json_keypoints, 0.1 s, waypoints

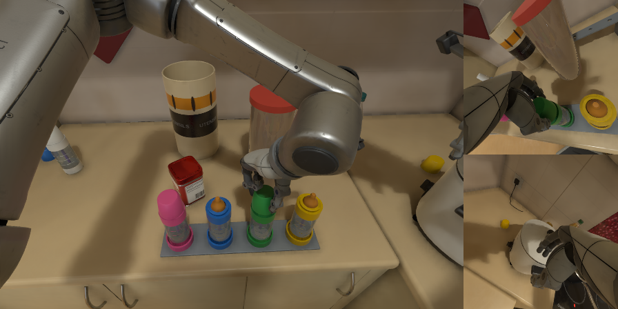R 506 -362 283, 0 0 -100, 26 -97 0, 49, tips 13 18 134, 26 84 135, 7 84 135, -11 44 71. L 433 -7 166, -12 -3 -99, -76 -64 11, 41, tips 14 -21 134, 26 -78 135, 6 -79 136, -12 -46 60. Base. Head 10 42. Camera 138 12 546, 73 12 -67, 17 -99 0
{"right": {"points": [505.8, -362.6, 402.6, 496.7, -328.7, 282.7, 514.7, -395.8, 282.5], "thumb": [13.3, 18.1, 133.8], "index": [25.8, 83.8, 135.1], "middle": [6.6, 83.6, 135.3], "ring": [-10.8, 43.8, 71.4]}, "left": {"points": [447.3, -3.9, 285.5, 409.9, -26.9, 169.8, 456.3, 12.1, 163.1], "thumb": [13.7, -21.0, 133.8], "index": [26.1, -77.5, 135.3], "middle": [6.4, -78.8, 135.6], "ring": [-11.5, -46.3, 60.2]}, "base": [0.0, 0.0, 0.000], "head": [0.166, 0.734]}

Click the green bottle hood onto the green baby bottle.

{"right": {"points": [505.9, -362.8, 402.8, 496.9, -328.9, 282.9, 514.8, -395.7, 282.7], "thumb": [13.4, 17.8, 133.8], "index": [25.8, 84.0, 135.2]}, "left": {"points": [436.4, -6.8, 278.4, 415.5, -22.1, 159.0, 450.7, 7.3, 157.9], "thumb": [17.7, -49.6, 126.0], "index": [24.0, -62.5, 131.6], "middle": [6.0, -65.0, 131.5]}, "base": [-0.2, 0.2, 0.000], "head": [0.157, 0.734]}
